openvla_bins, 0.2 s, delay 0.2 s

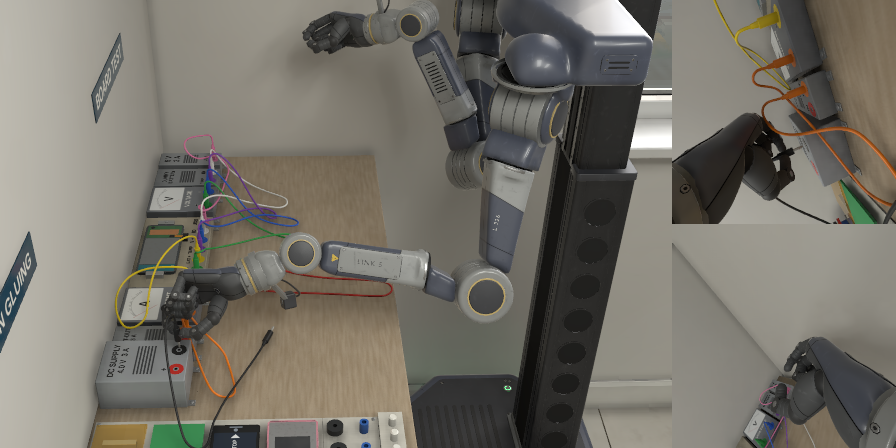R -63 -356 1755, -88 47 4, -24 -53 81, 10, tips 18 29 107, 18 65 108, 7 43 74, -10 40 66, -21 39 59. L -254 174 1380, -50 73 -46, 84 29 -46, 0, tips 18 -36 106, 18 -56 108, 6 -45 63, -10 -43 56, -22 -42 50. Base. Camera 999, 1 -84 -55

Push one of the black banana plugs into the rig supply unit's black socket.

128 128 128 128 128 128 27 128 128 128 128 128 128 128 128 128 128 128 128 128 128 128 129 129 130 128 128 128 1 128 128 128 128 128 128 128 128 128 128 128 128 128 128 128 128 128 128
